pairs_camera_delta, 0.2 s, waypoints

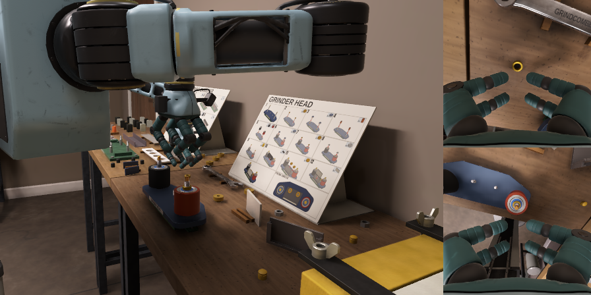R -87 17 705, -3 98 21, 68 18 -71, 23, tips 19 -20 109, 19 20 109, -19 20 109, -19 -19 109. L -122 68 1091, -2 98 21, 68 17 -71, 22, tips 19 19 109, 19 -19 109, -19 -19 109, -19 20 109. Base. Camera 334, 3 -98 -21

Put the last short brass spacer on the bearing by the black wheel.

R: position x=+0 y=+0 z=+0 thumb thumb_x=+0 thumb_y=+0 thumb_z=+0 index index_x=+0 index_y=+0 index_z=+0 middle middle_x=+0 middle_y=+0 middle_z=+0 ring ring_x=+0 ring_y=+0 ring_z=+0 | L: position x=-1 y=+10 z=+1 grip=+1 thumb thumb_x=+0 thumb_y=+0 thumb_z=+0 index index_x=+0 index_y=+0 index_z=+0 middle middle_x=+0 middle_y=+0 middle_z=+0 ring ring_x=+0 ring_y=+0 ring_z=+0 | base forward=+0 left=+0 turn_left=+0.0
